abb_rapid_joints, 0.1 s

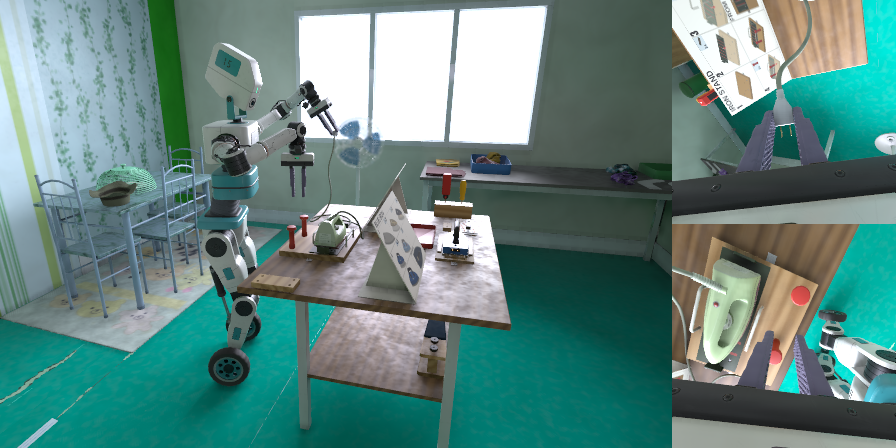R joints 86 72 -67 121 -81 107 143, 363 -322 243, -1 0 -100, -100 5 1, 30. L joints 121 51 -84 104 -91 96 -66, 521 250 431, 54 2 -84, -75 47 -47, 26. Torso joints 388. Base. Camera 479 -2008 679, 2 95 -32, 100 -2 0
T_ROB_R: MoveAbsJ [85.8,71.6,-67.2,120.8,-81.1,107.0,143.3], vmax, fine, tool0;
T_ROB_R: g_MoveTo 29.5;
T_ROB_L: MoveAbsJ [120.7,51.1,-83.9,103.7,-90.7,95.7,-65.5], vmax, fine, tool0;
T_ROB_L: g_MoveTo 26.2;
Set_torso [388.2];
Set_base [0.0,0.0,0.0];

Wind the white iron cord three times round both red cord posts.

T_ROB_R: MoveAbsJ [86.3,63.5,-69.5,116.5,-83.6,105.9,129.6], vmax, fine, tool0;
T_ROB_L: g_MoveTo 16.6;
Set_base [0.0,0.1,0.0];
